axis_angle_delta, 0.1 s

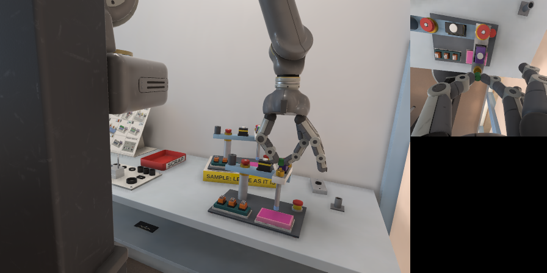R 336 -345 198, -1 -4 -100, -15 -99 4, 9, tips 0 -19 175, 30 94 176, 0 13 177, -30 95 176. Base. Camera -338 -290 385, 95 22 -21, 23 -97 4

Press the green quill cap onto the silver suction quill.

position: 0.0 0.0 0.0; rotation: -0.76 -0.54 -0.36 0.2; gripper: 0.1; thumb: 0.0 1.9 -0.8; index: 0.0 0.1 0.0; middle: 0.0 -3.0 -1.6; ring: 0.0 0.0 0.0
base: 0.0 0.0 0.0
